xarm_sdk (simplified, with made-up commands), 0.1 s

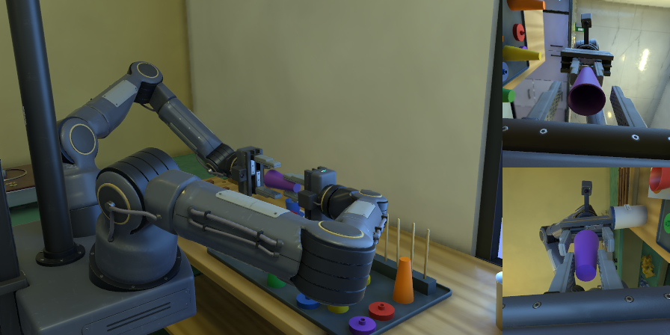R 442 -119 1024, 0 100 0, 0 0 -100, 29. L 442 -66 1024, 0 -100 0, 0 0 100, 63. Base. Camera -244 -947 1380, 55 78 -28, 81 -59 -4
right.set_servo_cartesian([442.2, -118.9, 1024.1, -89.9, 0.0, 0.0])
right.set_gripper_position(221)
left.set_servo_cartesian([442.5, -65.9, 1023.6, 90.1, -0.1, -0.1])
left.set_gripper_position(487)
base.move(0.0, 0.0, 0.0)

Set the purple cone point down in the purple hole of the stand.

right.set_servo_cartesian([442.3, -118.7, 1023.9, -90.0, -0.1, 0.0])
right.set_gripper_position(191)
left.set_servo_cartesian([442.5, -66.0, 1022.7, 90.1, 0.0, 0.2])
